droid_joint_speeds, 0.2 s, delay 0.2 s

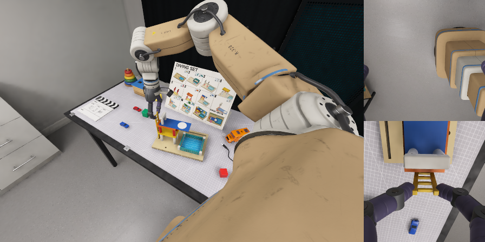R joints 112 31 -129 72 -68 27 17, 475 -356 941, -1 2 -100, -38 93 3, 23, tips 0 -19 145, 0 20 146. L joints 146 31 -136 86 -84 45 -141, 405 356 1135, 0 0 -100, 0 -100 0, 126, tips 0 75 146, 0 -74 147. Torso joints 504. Base. Head -50 45. Camera 74 -62 1376, 45 -54 -71, -77 -64 0

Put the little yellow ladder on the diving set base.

[-0.01, -0.01, 0.00, -0.02, 0.00, 0.01, 0.00, 0.94, 0.000, 0.000, 0.000, 0.000, 0.000, 0.000, 0.00, 0.00, 0.00, 0.00, 0.00, 0.00, 0.00, 0.00, 0.000, 0.000, 0.000, 0.000, 0.000, 0.000, 0.000, 0.000, 0.000, 0.00, 0.00, 0.00]
